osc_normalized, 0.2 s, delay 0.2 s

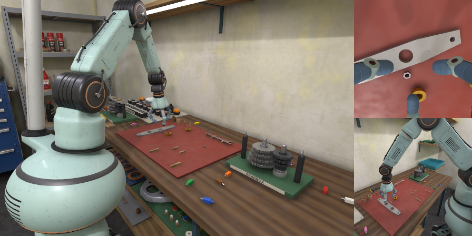R 485 122 863, 11 -3 -99, 44 -90 8, 57, tips 0 -37 138, 32 18 138, -32 18 138. Base. Camera -362 -630 1246, 76 58 -30, 61 -79 1

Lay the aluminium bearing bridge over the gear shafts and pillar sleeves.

[-0.006, 0.007, -0.049, 0.009, -0.003, -0.087, 0.20, 0.000, 0.000, 0.000, 0.000, 0.000, 0.000, 0.000, 0.000, 0.000, 0.000, 0.000, 0.000]
